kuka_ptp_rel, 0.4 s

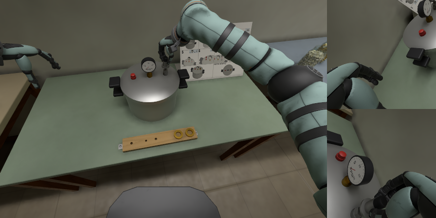R joints 86 35 -52 79 89 -80 41, 628 -11 259, 5 1 -100, 77 64 4, 13, tips 12 26 104, 18 54 105, 3 51 104. L joints 93 108 -74 120 110 -65 46, 476 360 313, 0 0 -100, -98 17 0, 76, tips 13 5 105, 18 -84 105, 3 -84 105. Torso joints 206. Base. Head 0 45. Camera 162 1 576, 57 0 -82, 0 -100 0

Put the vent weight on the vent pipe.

R: PTP_REL {A1 -1.46, A2 -0.36, A3 -0.36, A4 0.09, A5 -1.66, A6 1.46, A7 -0.51}
R: GRIP(0.0)
L: GRIP(76.8)
